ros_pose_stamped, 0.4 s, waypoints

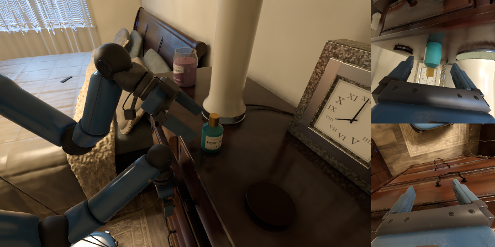R 552 -96 1012, 0 0 -100, 0 100 0, 94. L 639 -123 1360, 68 -41 -60, 52 86 0, 94. Camera 495 -454 1628, 28 74 -61, 94 -34 1
right_pose: {position: {x: 0.5524, y: -0.0955, z: 1.0124}, orientation: {x: 0.000, y: -1.000, z: 0.000, w: 0.001}}
right_gripper: {position: 0.0940}
left_pose: {position: {x: 0.6388, y: -0.1231, z: 1.3603}, orientation: {x: 0.241, y: 0.861, z: -0.120, w: 0.431}}
left_gripper: {position: 0.0940}

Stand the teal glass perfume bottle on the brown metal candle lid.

right_pose: {position: {x: 0.5531, y: -0.0954, z: 1.0122}, orientation: {x: 0.000, y: -1.000, z: 0.000, w: 0.000}}
left_pose: {position: {x: 0.6877, y: -0.1536, z: 1.3193}, orientation: {x: 0.241, y: 0.862, z: -0.120, w: 0.429}}
left_gripper: {position: 0.0740}
